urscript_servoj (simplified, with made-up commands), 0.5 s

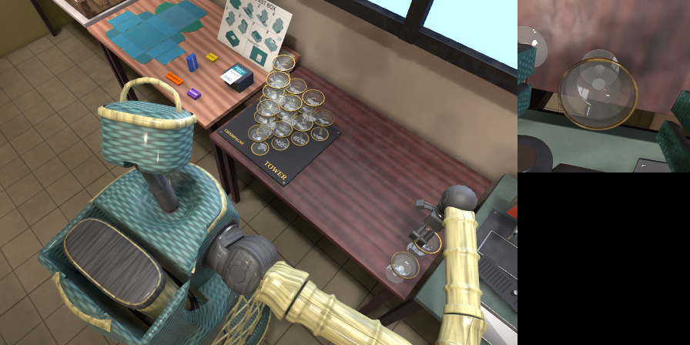R joints 136 91 45 111 90 91 -56, 561 -606 166, 0 2 -100, 97 -24 0, 112. Torso joints 569. Base. Camera -116 -419 1279, 42 33 -85, 57 -82 -3
servoj([2.3702, 1.5947, 0.7866, 1.9424, 1.5758, 1.5815, -0.9773])
rq_move(1)
set_torso([0.569])
set_base([0.000, 0.000, 0.0000])

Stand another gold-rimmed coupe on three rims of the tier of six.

servoj([2.3578, 1.6278, 0.7735, 1.9130, 1.5344, 1.5693, -1.0515])
set_base([0.000, 0.000, 0.0001])
